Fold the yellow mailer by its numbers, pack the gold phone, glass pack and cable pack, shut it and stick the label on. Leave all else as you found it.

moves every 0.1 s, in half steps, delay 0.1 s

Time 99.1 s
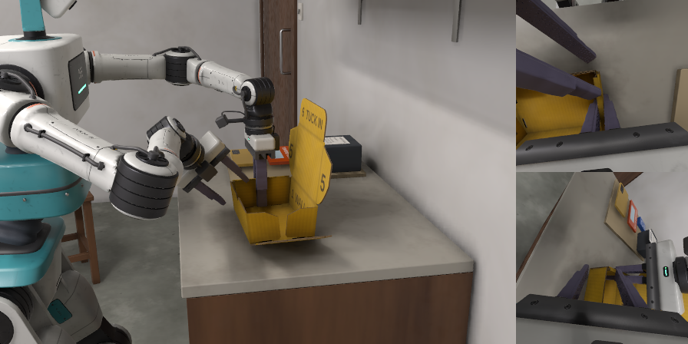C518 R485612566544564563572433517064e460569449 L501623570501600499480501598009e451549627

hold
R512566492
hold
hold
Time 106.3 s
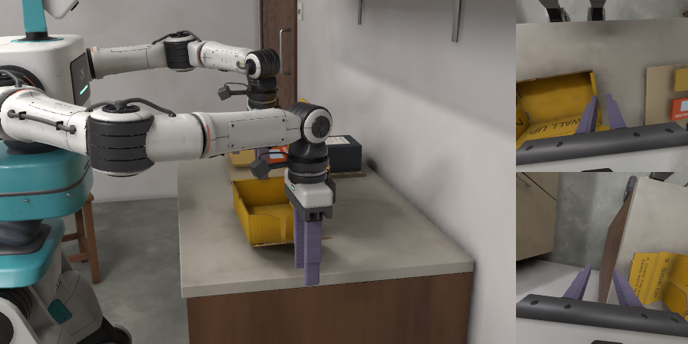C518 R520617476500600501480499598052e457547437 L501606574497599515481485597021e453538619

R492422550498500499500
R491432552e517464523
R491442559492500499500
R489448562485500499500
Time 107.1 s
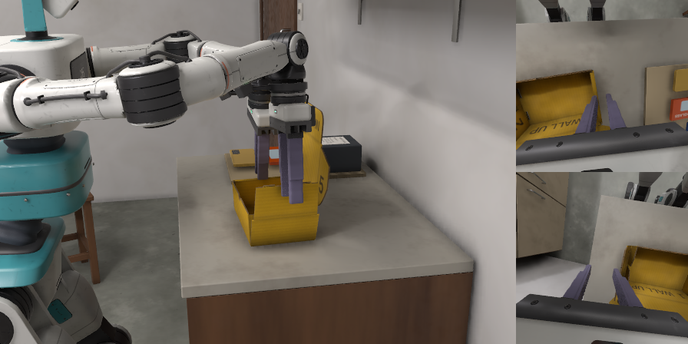C518 R514591505504598482480518596052e467534456 L501606574497599515481485597021e453538619

R489500562496500499500
R493512547509500504500
R495526537523500507500
R496536535533500508500
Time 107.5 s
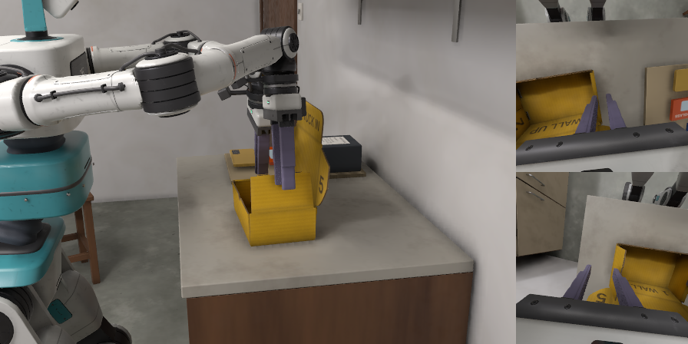C518 R512594515502600492480508598052e469535461 L501606574498599515481485597021e453538619

R498544529536500507500
R499552521536500507500
R500554513538500508500
R502548505535500509500
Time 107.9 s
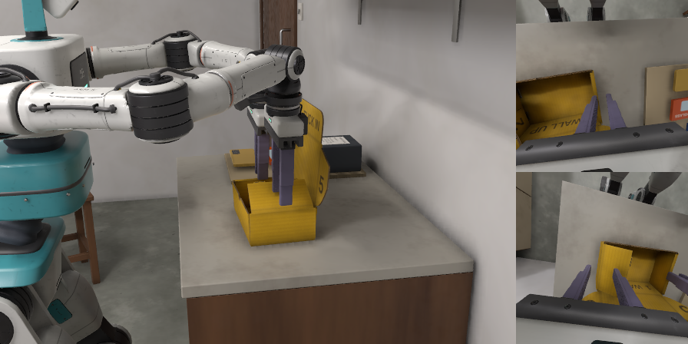C518 R511603520497599516480483597053e466544452 L501606574498599515481485597021e453538619

R502536505524500505500
R501524509512500502500
R500514517506500502500
R498512523499500502500
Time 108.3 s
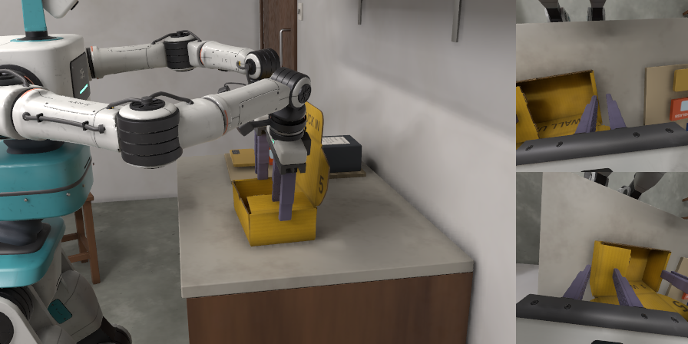C518 R511607523494596529481470594052e464549448 L501606574498599515481485597021e453538619

R498520516486500497500
R500528506474500495500
R503532499468500494500
R505534493468500494500
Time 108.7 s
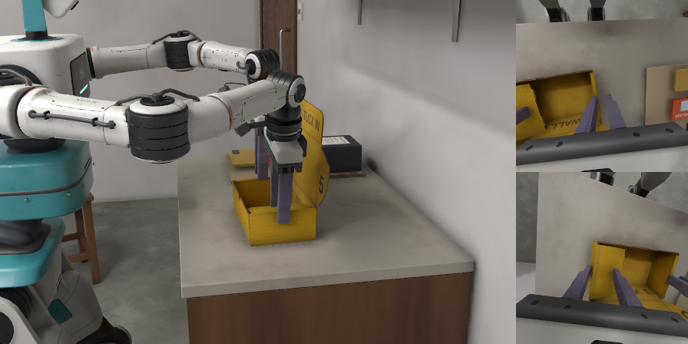C518 R511612524497599514480486597052e467548455 L501606574498599515481485597021e453538619

R506536485476500495500
R507538481484500496500
R507534481490500498500
R505524487
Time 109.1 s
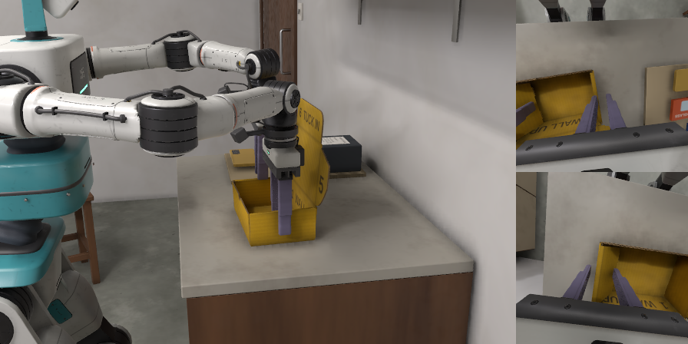C518 R511619521500600500480500598053e469548459 L501606574498599515481485597021e453538619

R504516489492500499500
R504510491488500498500
R504504495492500499500
hold
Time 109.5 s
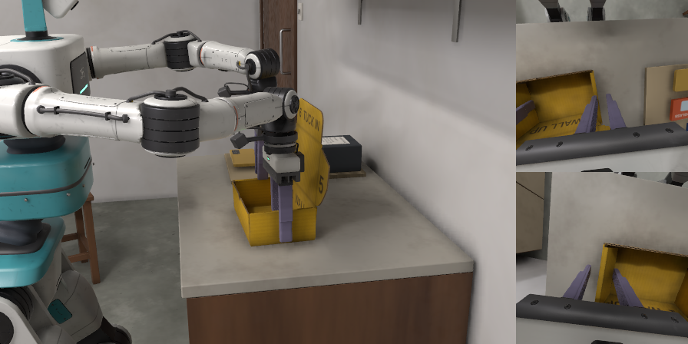C518 R512621519501600494480506598053e469549461 L501606574497599515481485597021e453538619

hold
R503502499498500499494
hold
hold
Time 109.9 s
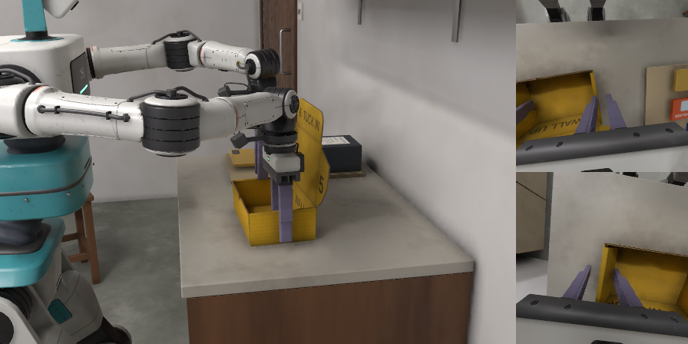C518 R512621519501600494480506598052e469548461 L501606574497599515481485597021e453538619

hold
R503502499500500500494
hold
R503502497499500502494
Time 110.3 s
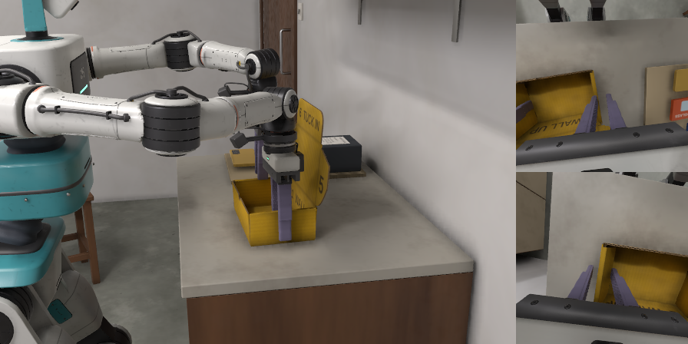C518 R511621519502600494480506598043e469548461 L501606574497599515481485597021e453538619

hold
R504502495498500499494
hold
R505502493498502499494
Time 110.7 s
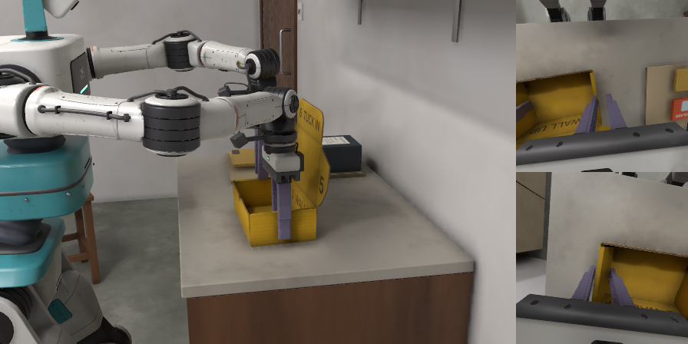C518 R511621520502600495480505598034e469549461 L501606573498599515481485597022e453538619

hold
R505502491497500501494
hold
R503504493496500500494
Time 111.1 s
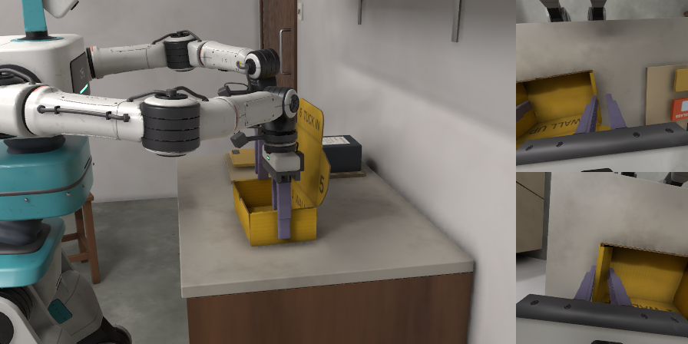C518 R512620520501600496480505598028e469549461 L501606573498599514480485597022e453538619

hold
hold
R503504493496500500494
R503504493496500500494
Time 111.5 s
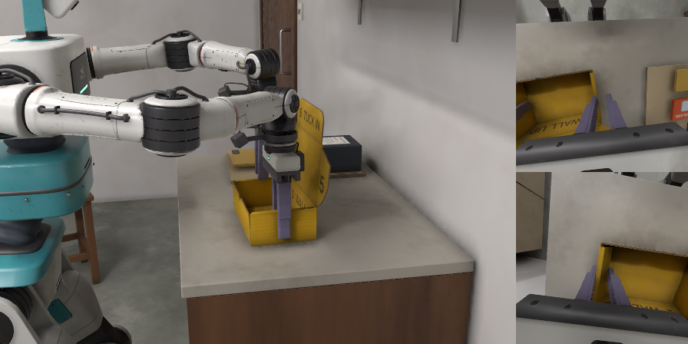C518 R512620520501600496480504598025e469549461 L501606573498599514480485597022e453538619

hold
R503504493496502500494
R502504494496502500494
hold
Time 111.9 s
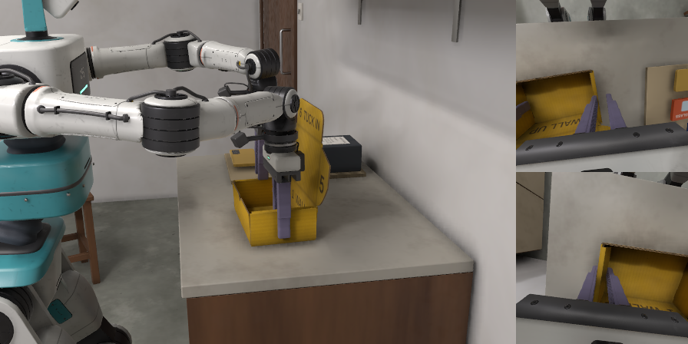C518 R512620520501600496480504598022e469549461 L501606573498599515481485597022e453538619

R502504494496500499500
R504504495496500499490
R507504494496500500490
R508506495496498500491
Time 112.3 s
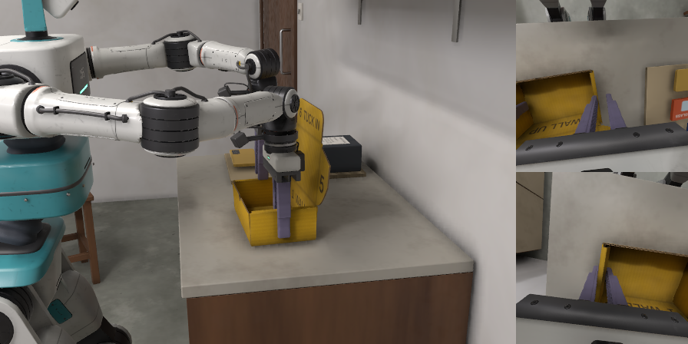C518 R512620519501600496480504598017e469549460 L501606573498599515480485597022e453538619

R508506495494498500491
R506506496494500500492
R504506501494500498494
R503504503496500499495
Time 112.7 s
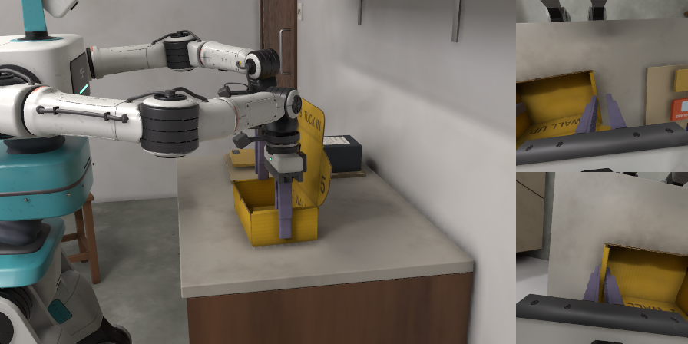C518 R512620518501600496479504598010e469549460 L501606573498599515480485597022e453538619

R503504503496500499495
hold
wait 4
R506506502 L501490503
R507506503 L503458499500500500500
